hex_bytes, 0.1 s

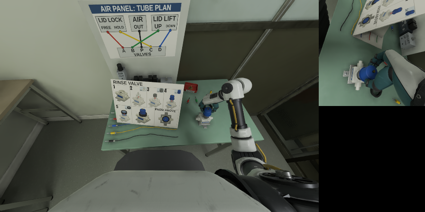R 297 558 345, 21 97 -8, -91 23 36, 35, tips 15 21 124, 24 70 125, 6 70 125, -10 43 56, -22 42 51. Base. Camera 1533, 0 83 56, 100 0 0

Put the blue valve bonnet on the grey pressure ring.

8007FC802800800800CB4800800800800800800800800800800800800800800800800800800
